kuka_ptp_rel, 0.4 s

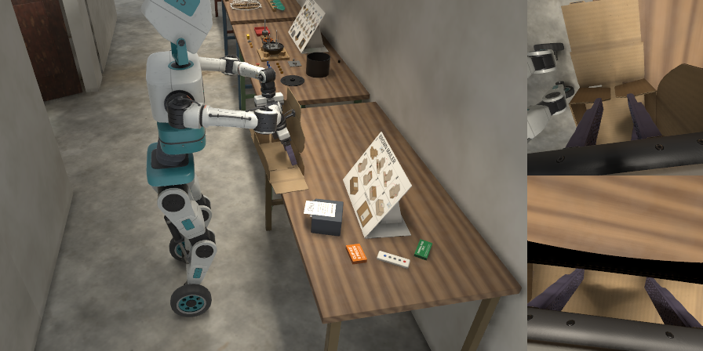R joints 87 17 -109 92 -113 66 -99, 511 -44 838, 31 1 -95, 4 -100 0, 112. L joints 66 32 -69 103 -107 93 -21, 447 95 904, 4 -13 -99, 100 6 3, 46. Torso joints 386. Base. Camera 87 -1776 2039, 14 79 -60, 98 -18 -1

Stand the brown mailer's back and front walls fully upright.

R: PTP_REL {A1 2.05, A2 6.88, A3 2.44, A4 7.45, A5 6.84, A6 1.96, A7 -1.35}
R: GRIP(88.4)
L: PTP_REL {A1 0.00, A2 0.12, A3 0.03, A4 0.56, A5 -0.08, A6 0.10, A7 0.40}
L: GRIP(48.7)
